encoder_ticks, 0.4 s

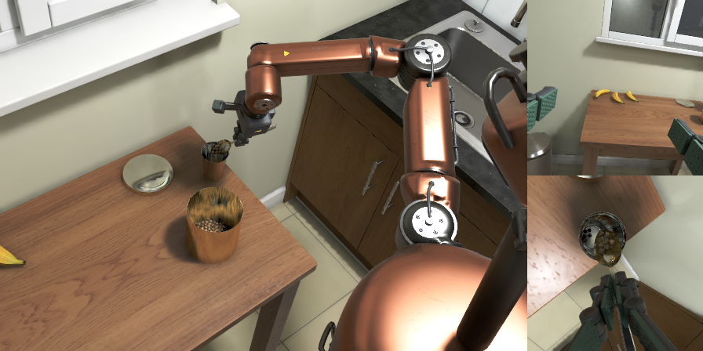R joints 87 107 -85 103 -94 75 -13, 506 -569 903, 16 -29 -94, 48 -81 33, 5. L joints 4 52 38 94 -57 70 -66, 539 475 1065, 71 -70 -7, -71 -70 -12, 138. Torso joints 283. Camera 392 465 2034, 2 -64 -77, -97 -19 13
3036,3269,1080,3222,980,2901,1899,5,2089,2639,2482,3117,1400,2849,1297,138,283

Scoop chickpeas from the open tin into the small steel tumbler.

3070,3135,1091,3163,891,3100,1824,0,2089,2639,2482,3116,1400,2850,1297,138,283
